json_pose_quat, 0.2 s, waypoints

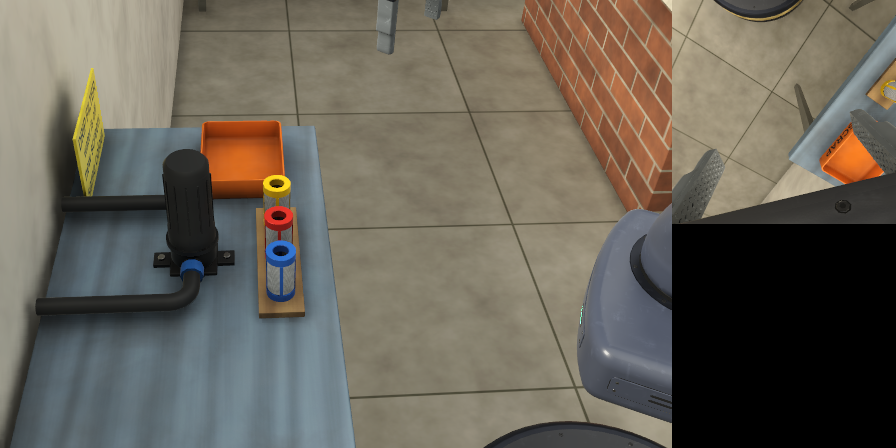R 484 -117 1069, 0 0 -100, 20 98 0, 110. Camera 213 832 1569, 27 -71 -65, -92 -39 4
{"arm": {"position": [0.484, -0.117, 1.069], "rotation": [0.001, -0.100, -0.995, 0.001], "gripper": 0.110}}

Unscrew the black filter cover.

{"arm": {"position": [0.512, -0.071, 1.067], "rotation": [0.001, -0.250, -0.968, 0.002]}}
